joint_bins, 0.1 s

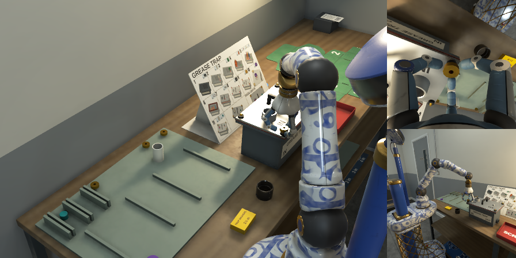R joints 47 29 -7 90 4 61 -139, 361 -394 180, 0 0 -100, 10 99 0, 38, tips 0 -27 133, 23 13 132, -23 14 132. Torso joints 578. Base. Camera -134 732 1057, 50 -64 -59, -79 -61 -1

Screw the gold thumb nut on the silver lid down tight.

128 128 128 128 128 128 129 36 128 132 128 125 126 128 131 126 128 128 128 128 128
